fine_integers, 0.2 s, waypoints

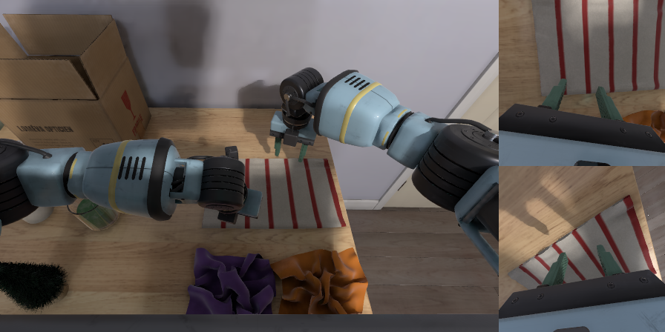R 620 -112 835, 0 -1 -100, -33 -94 1, 56. L 450 25 837, 33 -8 -94, -26 -97 -1, 56. Base. Head 0 51. Camera 171 0 1345, 62 0 -78, 0 -100 0
61989,-11171,83491,30910,-5311,6,5574,45027,2507,83657,30318,-4007,5244,5604,0,0,0,-8,8986

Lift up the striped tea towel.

61998,-8141,82099,31275,-2257,-11,5574,44796,-2365,82332,30599,-1594,5728,5604,5,4,-1,-5,8989
